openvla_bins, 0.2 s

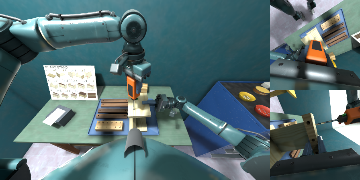R 54 82 522, -100 4 -1, -2 -70 -71, 18. L -4 -11 372, 0 70 72, -72 -49 48, 42. Base. Head 0 45. Camera 644, 0 -71 -71

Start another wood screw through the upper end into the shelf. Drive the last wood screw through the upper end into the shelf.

128 128 128 128 128 128 1 128 128 128 128 128 128 74 128 128 128 128 128
